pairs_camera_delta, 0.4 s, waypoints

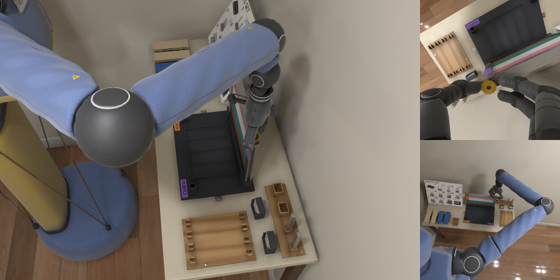R 129 -10 1136, -1 58 81, 36 -76 55, 31, tips 0 -28 159, 15 25 160, -15 26 160. Base. Camera 2066, 0 -58 -81

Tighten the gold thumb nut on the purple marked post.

position x=+0 y=+0 z=+0 rotation rx=+0.3 ry=-25.8 rz=-36.3 thumb thumb_x=+0 thumb_y=+0 thumb_z=+0 index index_x=+0 index_y=+0 index_z=+0 middle middle_x=+0 middle_y=+0 middle_z=+0 | base forward=+0 left=+0 turn_left=+0.0
